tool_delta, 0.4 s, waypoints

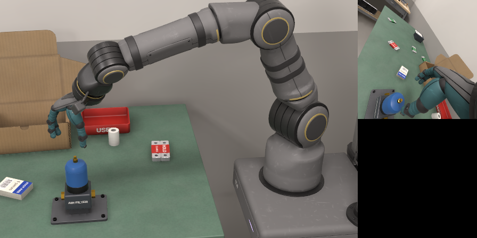R -220 626 1055, 0 100 0, -83 1 56, 63, tips 13 2 105, 20 78 106, 5 78 105. Base. Camera 808, 0 48 88, 100 -1 0

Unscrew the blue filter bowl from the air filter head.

R500499505500500501499t500500500i500500500m500500500 B500500500
